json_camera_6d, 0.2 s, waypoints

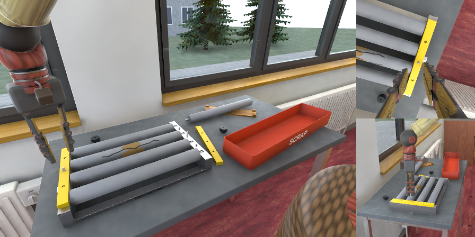R -305 77 488, 2 88 47, -69 35 -63, 35. Camera 1254, -3 -89 -46
{"arm": {"position": [-0.305, 0.077, 0.488], "rotation": [0.726, 0.312, -0.613, -0.688, 0.352, -0.635], "gripper": 0.035}}

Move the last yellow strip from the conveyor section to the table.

{"arm": {"position": [-0.305, 0.095, 0.482], "rotation": [0.449, 0.405, -0.797, -0.893, 0.226, -0.388], "gripper": 0.034}}
